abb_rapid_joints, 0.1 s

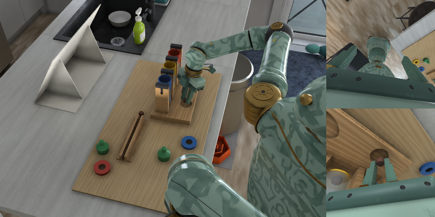R joints 85 139 -105 111 -99 68 -65, 99 -610 974, 20 5 -98, -23 97 0, 20. L joints 135 15 -101 81 -93 119 -156, 435 49 1297, 0 0 -100, 0 -100 0, 110. Torso joints 381. Base. Camera 599 312 1983, -28 -64 -71, -92 40 0
T_ROB_R: MoveAbsJ [84.8,138.8,-105.2,111.0,-99.5,68.3,-65.1], vmax, fine, tool0;
T_ROB_R: g_MoveTo 19.5;
T_ROB_L: MoveAbsJ [134.9,15.2,-100.8,81.2,-92.7,119.2,-155.8], vmax, fine, tool0;
T_ROB_L: g_MoveTo 110.0;
Set_torso [380.8];
Set_base [0.0,0.0,0.0];

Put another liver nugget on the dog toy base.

T_ROB_R: MoveAbsJ [85.4,138.4,-106.7,110.6,-100.0,67.0,-64.7], vmax, fine, tool0;
T_ROB_R: g_MoveTo 17.5;
Set_base [0.2,0.0,0.0];
